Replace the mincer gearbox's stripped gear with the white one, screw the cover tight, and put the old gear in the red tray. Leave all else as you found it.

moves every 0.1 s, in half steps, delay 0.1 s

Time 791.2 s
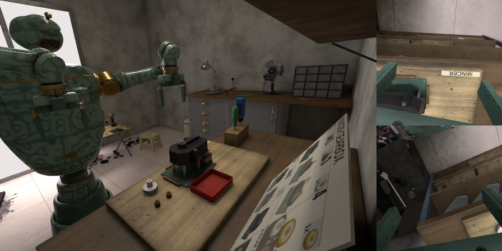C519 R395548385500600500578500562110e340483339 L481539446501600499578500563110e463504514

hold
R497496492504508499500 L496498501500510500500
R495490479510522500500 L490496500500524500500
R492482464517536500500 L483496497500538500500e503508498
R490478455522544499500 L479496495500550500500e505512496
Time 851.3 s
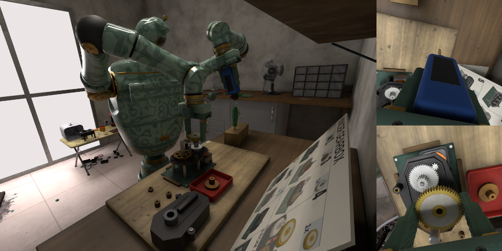C519 R502562393501600498576498435054e439477376 L543522427523595480572469438042e570481498

R490500503503500500500e493494500
hold
hold
hold
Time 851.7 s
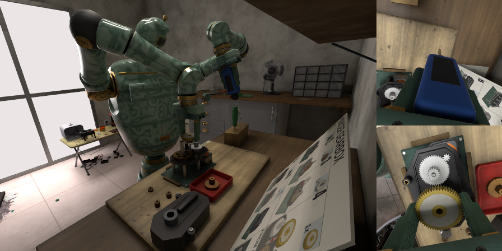C519 R498563394500600500576500435054e436475376 L543522427523595480572469438042e570481498

R500502500
R502504499
R500506500
R500508503
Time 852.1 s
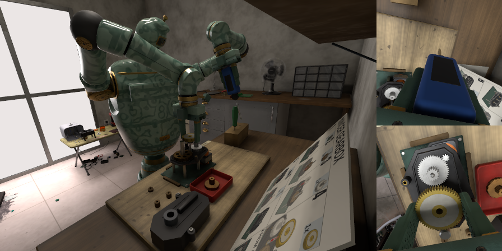C519 R499563394500600500576500435054e437475376 L543522427523595480572469438042e570481498

R500510503
R500510500
R500510500
R500512500
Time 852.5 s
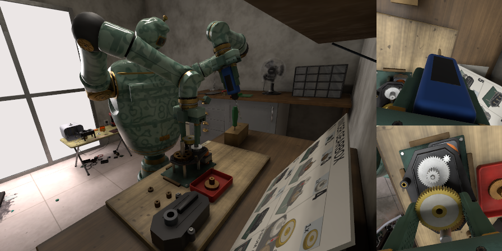C519 R499565394500600500576500435054e438476376 L543522427523595480572469438042e570481498

R503514500
R501510502
R501510502
R501510502
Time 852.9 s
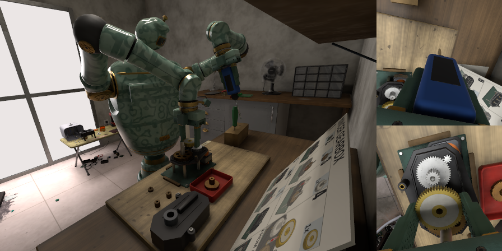C519 R498568394500600500576500434054e438477375 L543522427523595480572469438042e570481498

R501510502
R501510502
R501510502
R501510502
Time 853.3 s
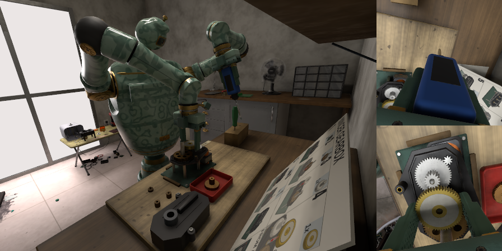C519 R498571394500600500575500434054e439479375 L543522427523595480572469438042e570481498

R501510502e509500506
R501508502e506498505
R501504502
hold
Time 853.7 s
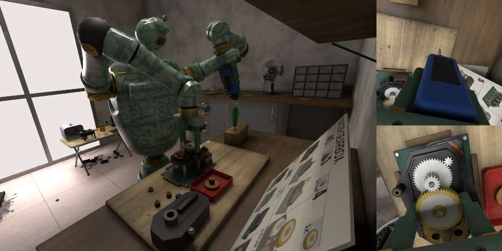C519 R498573394500600500576500435054e440479375 L543522427523595480572469438042e570481498

hold
hold
R501498502500500500518
hold
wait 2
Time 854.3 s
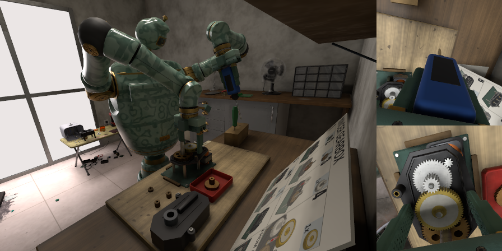C519 R499573394500600499576500435072e441479376 L543522427523595480572469438042e570481498

R499484498
R499458498
R499436488499500498538
R497426468
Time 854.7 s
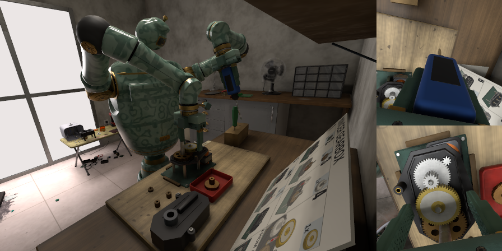C519 R499569394500600500576500434072e439477376 L543522427523595480572469438042e570481498

R494438440
R492468417
R492492403
R492500397
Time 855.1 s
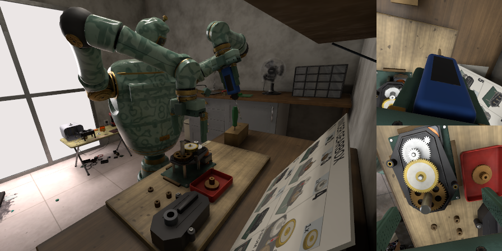C519 R498557382501600499576499435110e431474374 L543522427523595480572469438042e570481498

R492500400
R492500400
R494500399e491546474
R492502397498502501500e498550477
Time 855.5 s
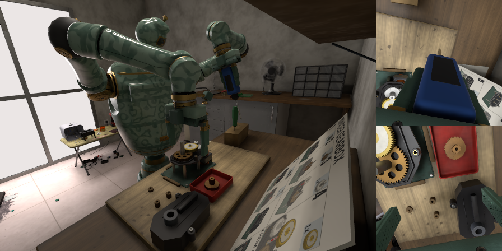C519 R496557359500600500576500435110e427481368 L543522427523595480572469438042e570481498

R493514404e503554480
R493536419e509562481 Le501500502
R495550442
R497550472499500498500
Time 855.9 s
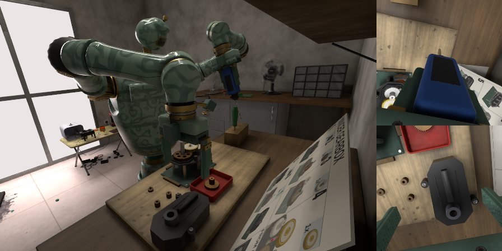C519 R494560339500600500575500434110e427493363 L543522427523595480572469438042e570481498

R501538494
R501516502
hold
hold
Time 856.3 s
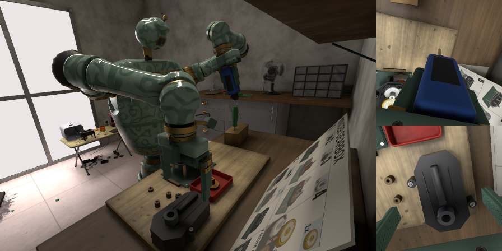C519 R494568335500600500575500434110e428499362 L543522427523595480572469438042e570481498

R500500500
hold
hold
hold
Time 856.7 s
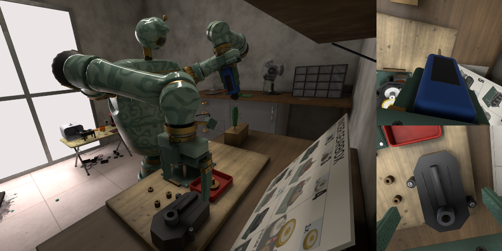C519 R494568335500600500575500434110e428499362 L543522427523595480572469438042e570481498

R494522495
R489548488501498502500
R488568487
R492574489
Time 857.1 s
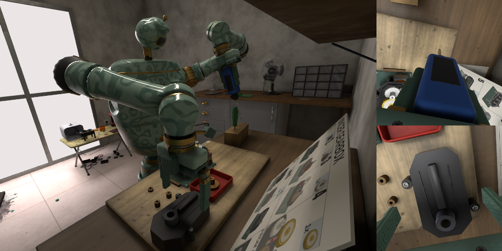C519 R493575333500600501576501435110e428502362 L543522427523595480572469438042e570481498

R494564495
R497546500
R498522501
hold
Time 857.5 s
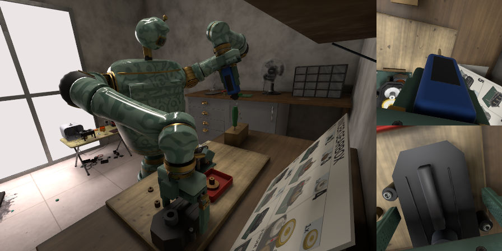C519 R492588332499600501576501435110e430511361 L543522427523595480572469438042e570481498

hold
R498498501498500501460
R498498501500500500460
R500498500500500500460
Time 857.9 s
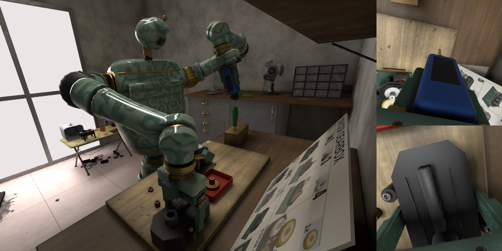C519 R492588332499600500576501435083e430511361 L543522427523595480572469438042e570481498

R500500500500500500490
R498494501499500498490
R498472501499500498490
R500444500500500500500
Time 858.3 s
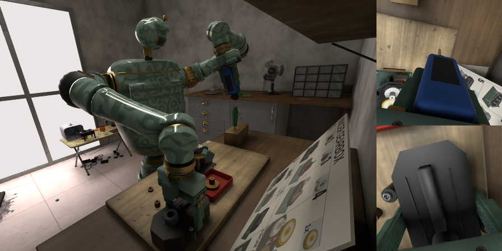C519 R492588332500600500576500435083e429511361 L543522427523595480572469438042e570481498

R501420502
R500406503e494446505
R499402513e493440507
R503406528
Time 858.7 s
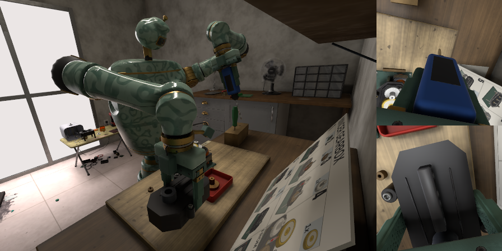C519 R492570332500600500576500435083e428502361 L543522427523595480572469438042e570481498

R504426554
R506448577
R508468593
R508480600
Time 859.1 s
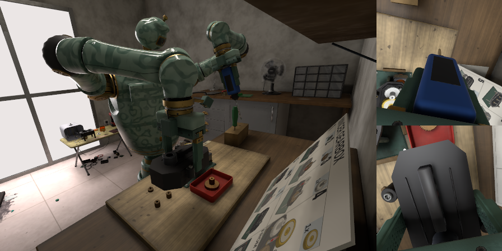C519 R493556345500600499576500435083e424490363 L543522427523595480572469438042e570481498

R506486601
R508486600
R509486602
R509486602
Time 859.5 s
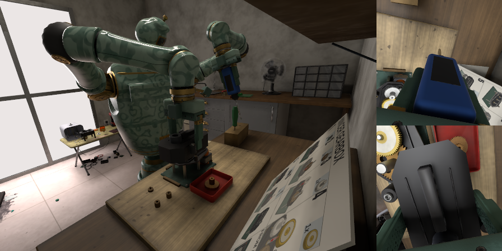C519 R495553366499600499576500435083e424483366 L543522427523595480572469438042e570481498

R506488601
R506494597
R506520580e530478525
R505546558e535486524
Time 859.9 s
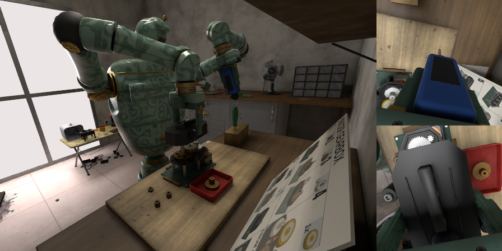C519 R497552387499600500576500435083e429476371 L543522427523595480572469438042e570481498

R501554532e527500513
R498546511e514512499
R497526502e508510497
Re502502499
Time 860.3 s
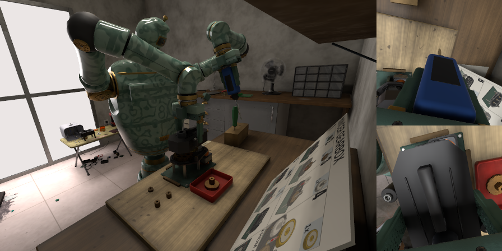C519 R498563393499600500576501435083e435476374 L543522427523595480572469438042e570481498

hold
hold
R500498500
R502500499
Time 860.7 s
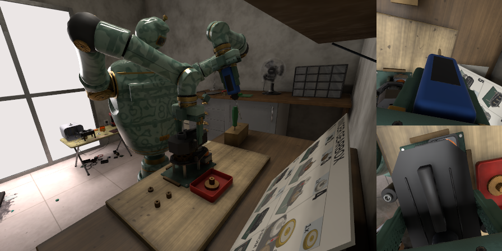C519 R498563393499600500576501435083e436476374 L543522427523595480572469438042e570481498

R503502500
R501506502
R498508501
R498510501
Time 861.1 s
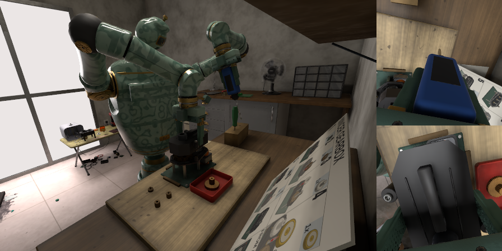C519 R498564393499600500576501435083e436477374 L543522427523595480572469438042e570481498

R498510501
R498510501
R500510500
R500512500
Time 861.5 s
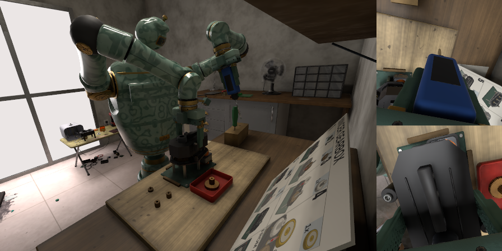C519 R498567393499600500576501435083e437478374 L543522427523595480572469438042e570481498

R500510500
R500510500
R500510500
R500510500
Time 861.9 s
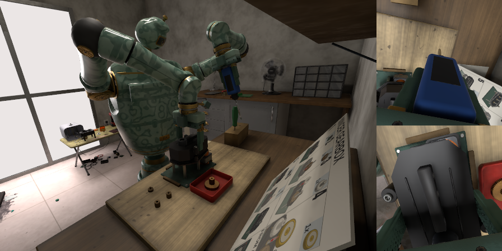C519 R498570393499600500575501434083e438480373 L543522427523595480572469438042e570481498

R500508500
R500508500e505500504
R500504500
hold
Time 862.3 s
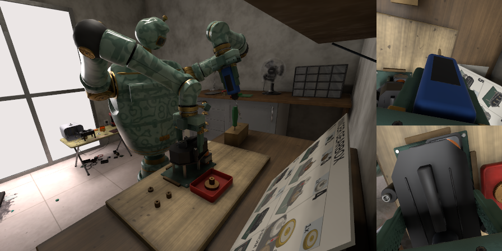C519 R498572393499600500576501435083e439480374 L543522427523595480572469438042e570481498

hold
hold
R502500499500500497527
hold
hold
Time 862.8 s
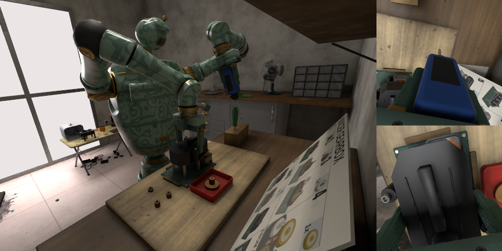C519 R498572393500600500576500435101e439481374 L543522427523595480572469438042e570481498

hold
R498488501 L492498496498500504500
R498464501 L475500479492502513500
R498438501 L455504458486504522500
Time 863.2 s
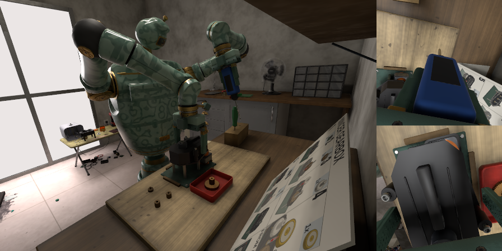C519 R498570393500600500576500435110e438480373 L542522426521595479573470438042e570481498

R498416497503500498500 L438508444482504530500
R497408492510500493500 L429508435480506537500
R494412485520500483500 L425506433478508538500
R494422477529500475500 L425506433476506539500
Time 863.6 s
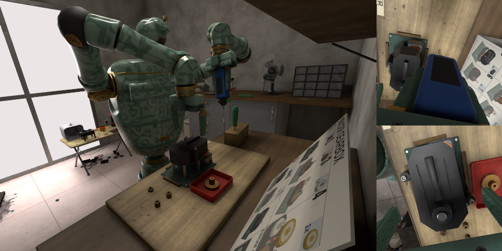C519 R498552392505600505576500435110e431473374 L528524414497594466576481438042e571487491

R494428475533500471500 L425506433476506539500
R492434476535500470500 L428504434478506538500
R492434476533500471500 L430502437478506538500
R492440476531500475500 L436502445480506534500
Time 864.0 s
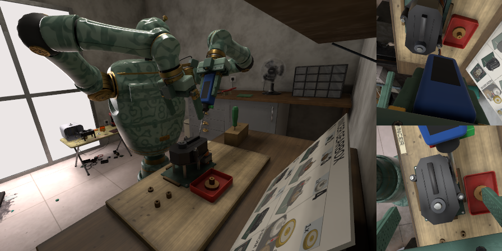C519 R496536386526592529576499435110e412477367 L512526399469583453577493437042e571498482

R494454482525500480500 L450500457484504526500
R496470488517500486500 L467500472488502518500
R499486496 L485498489
hold
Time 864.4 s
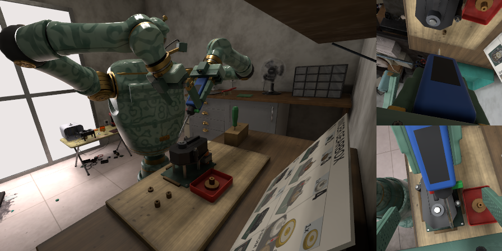C519 R495527382538582543576499435110e402484363 L503526391454571447576500435042e570508475

R501498504
hold
hold
hold
L497498500
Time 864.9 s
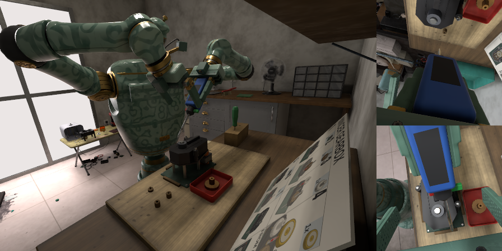C519 R495527382538582543576499435110e402484363 L503526391454571447576500435042e570509475

hold
hold
L500496503498500501500
hold
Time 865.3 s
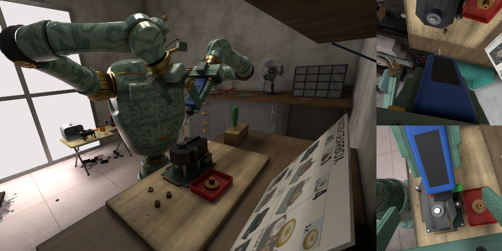C519 R495527382538582543576499435110e402484363 L503526390454571447576500435042e570509475

hold
R504514509
R509530523502500499500
R510542535
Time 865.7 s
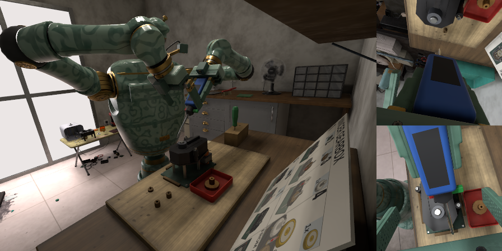C519 R496530384538582543576499435110e402484363 L503526391454571446576500435042e570509475

R506544540
R494530536
R481512528
R482500516
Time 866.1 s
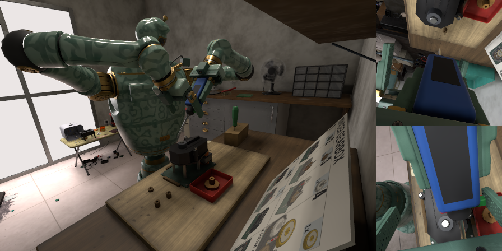C519 R497537391538582543576499435110e404487362 L503526391454571446576500435042e570509475

L500498500500500500500
R498500504
hold
R500498500
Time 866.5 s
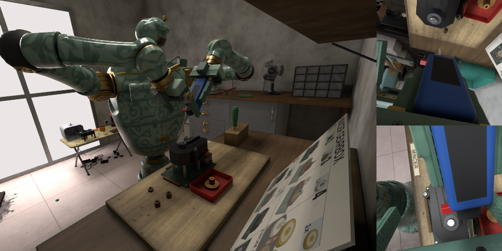C519 R495537393538582543576499435110e402487362 L503526390454571447576500435042e570509475

R508490487
R516482471
R498468457498500501500 L496494508507500493500
R471458449495500504500 L490490517517500486500
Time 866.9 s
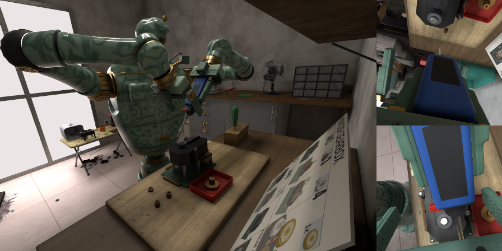C519 R497535388538582544576500435110e403487362 L503526391454571447576500435042e570509475

R448480441492500506500 L480486524525500480500
R440518437488500511500e462500502 L478484528529500475500
R439540433487500512500e467504502 L479484530532500472500
R439544433485500513500e468508501 L481482531533500471500
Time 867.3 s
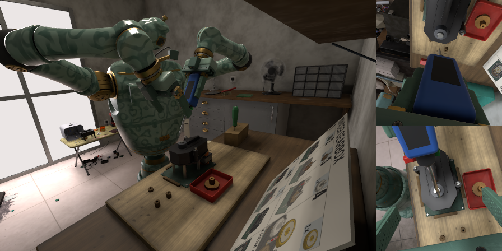C519 R486534375533586538576499435110e396486363 L499524396467587462576500435042e565496470

R439544436485500513500e472516498 L479480532533500471500
R444542439485500513500e474516499 L479478532532500472500
R454536449488502511500e484512499 L481482531532500472500
R466526463491500509500 L482486530530500473500
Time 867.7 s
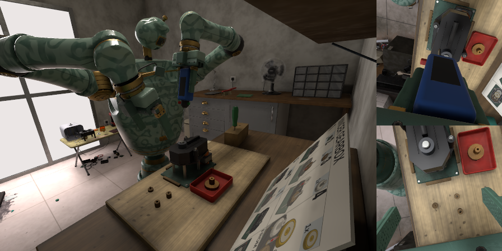C519 R474543361525592529576500435110e390489362 L495520403487598485576500435042e553479464

R480514480 L485504523523500481500
R494504495497500502500 L491522514513500488500
L499522506
R501498502 L502508503
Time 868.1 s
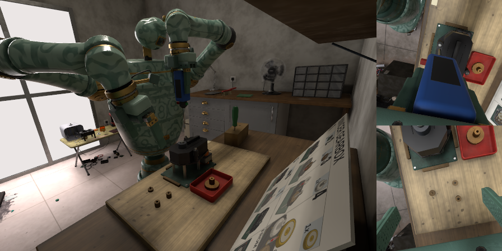C519 R470546357522594526576500435110e388490362 L492523407500600500576500435042e543472459

hold
hold
L498498501
L498508501
